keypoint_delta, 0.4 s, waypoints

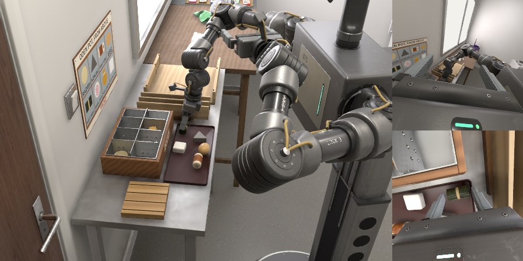R -39 1017 1473, -26 96 3, 8 -1 100, 63. L 139 472 1109, -25 7 97, 97 2 25, 110. Base. Camera 1068, 1 58 81, 100 -1 0

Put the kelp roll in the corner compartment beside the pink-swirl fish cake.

R500518500499500506501500494 L500500501 B500500500
